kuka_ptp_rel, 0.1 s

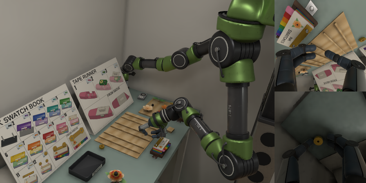R joints 5 44 31 -26 -39 -138, 763 -310 838, 5 0 -100, -86 52 -4, 36, tips 0 -27 146, 12 26 147, -12 26 147. L joints -39 -29 127 -49 -73 -89, 369 113 895, 37 -13 -92, 73 66 20, 20, tips 0 19 129, 12 -18 131, -12 -18 131. Torso joints 681. Base. Camera -7 1119 1675, 37 -81 -46, -88 -46 9

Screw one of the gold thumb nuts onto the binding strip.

R: PTP_REL {A1 -0.19, A2 -0.07, A3 0.28, A4 -0.04, A5 -0.72, A6 -0.65}
R: GRIP(35.7)
L: GRIP(19.8)
